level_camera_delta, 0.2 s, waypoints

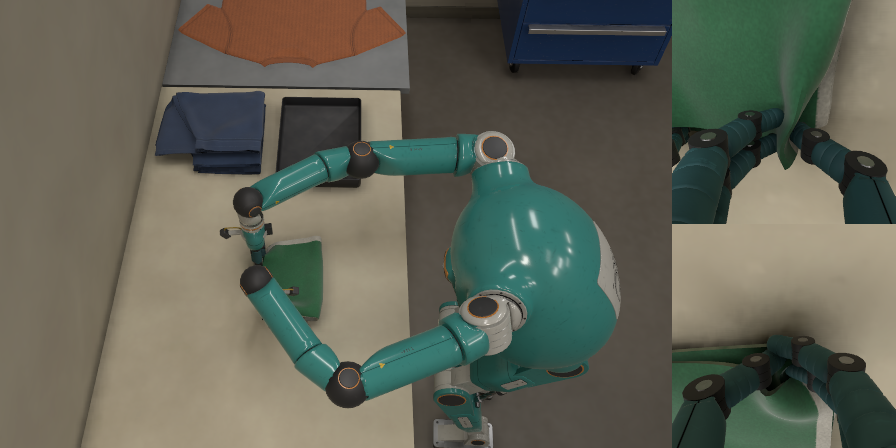R -202 1626 1060, 2 100 0, -13 0 99, 0, tips 0 -7 144, 12 -5 143, -12 7 146. L -166 1609 914, 3 95 32, -1 32 -95, 2, tips 0 12 147, 12 -8 147, -12 -8 147. Base. Camera 1651, 0 81 58, 100 0 0

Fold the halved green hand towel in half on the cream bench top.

R520450500501505488500t500511494i500496498m500490496 L515465500499503489498t500481491i500513494m500513494 B500500500
